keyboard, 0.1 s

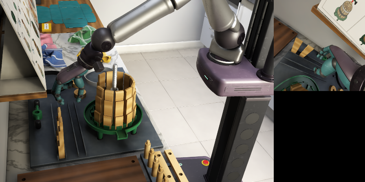R -180 633 903, 1 100 1, -98 1 -22, 38, tips 15 20 124, 23 73 125, 6 73 125, -10 40 66, -21 39 59. Base. Camera 791, 4 54 84, 100 -7 0

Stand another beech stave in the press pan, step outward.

> a7 f3 s5
